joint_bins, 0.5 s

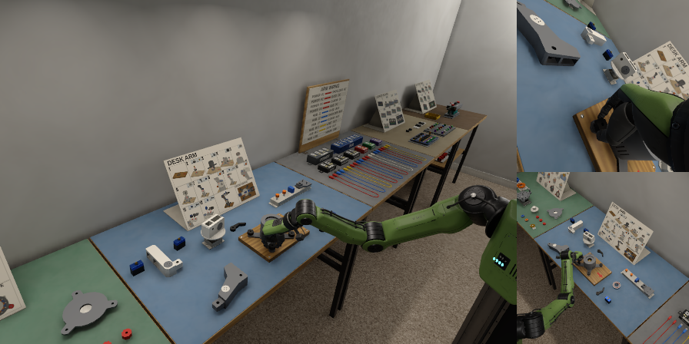R joints 41 27 77 -87 14, 625 -440 43, -11 -18 -98, 86 -50 0, 9, tips 10 30 124, 20 63 126, 7 44 74, -10 41 65. Torso joints 593. Base. Camera 962 414 826, -26 -85 -46, -96 26 6

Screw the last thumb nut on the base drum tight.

128 128 128 128 128 42 128 114 130 125 143 131 128 128 128 128 128 128 128 128 128 128
